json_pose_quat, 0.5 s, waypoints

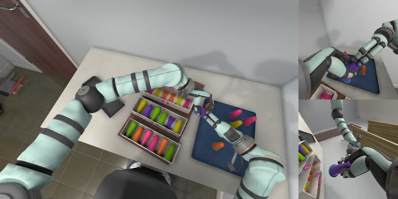R 442 -170 258, 62 45 -64, 16 72 67, 17, tips 13 24 105, 18 54 105, 3 55 105. L 468 -153 247, -55 -39 -74, -57 82 -1, 25, tips 13 -20 105, 17 -57 105, 3 -57 105. Base. Camera 237 -29 760, 39 17 -91, 31 -95 -5
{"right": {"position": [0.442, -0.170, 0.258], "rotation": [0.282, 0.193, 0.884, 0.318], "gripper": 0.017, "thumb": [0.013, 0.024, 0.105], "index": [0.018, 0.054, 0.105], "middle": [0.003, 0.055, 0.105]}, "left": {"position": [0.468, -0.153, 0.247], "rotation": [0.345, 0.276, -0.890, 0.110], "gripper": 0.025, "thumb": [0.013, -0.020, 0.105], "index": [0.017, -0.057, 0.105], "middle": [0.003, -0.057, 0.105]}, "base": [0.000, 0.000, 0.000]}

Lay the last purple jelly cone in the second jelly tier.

{"right": {"position": [0.443, -0.170, 0.260], "gripper": 0.024, "thumb": [0.013, 0.021, 0.105], "index": [0.018, 0.058, 0.105], "middle": [0.003, 0.058, 0.105]}, "left": {"position": [0.468, -0.153, 0.248], "gripper": 0.007, "thumb": [0.014, -0.033, 0.102], "index": [0.017, -0.050, 0.104], "middle": [0.004, -0.053, 0.104]}}
